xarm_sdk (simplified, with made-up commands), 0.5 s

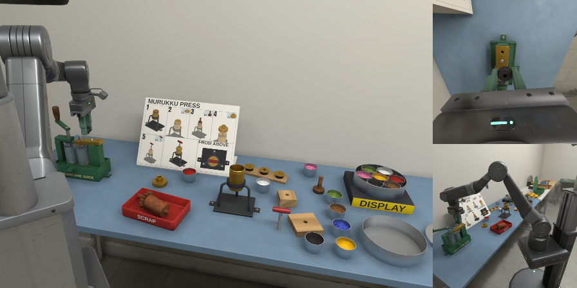R 620 -238 1026, 0 0 -100, -80 60 0, 31. Base. Camera -604 -27 1533, 75 -50 -43, -54 -84 3
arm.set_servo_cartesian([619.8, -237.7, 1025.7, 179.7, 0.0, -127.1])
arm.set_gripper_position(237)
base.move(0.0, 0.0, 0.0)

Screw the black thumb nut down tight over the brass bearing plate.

arm.set_servo_cartesian([624.0, -241.0, 1022.2, 180.0, 0.0, -125.5])
arm.set_gripper_position(137)
base.move(-0.1, 0.1, 0.0)
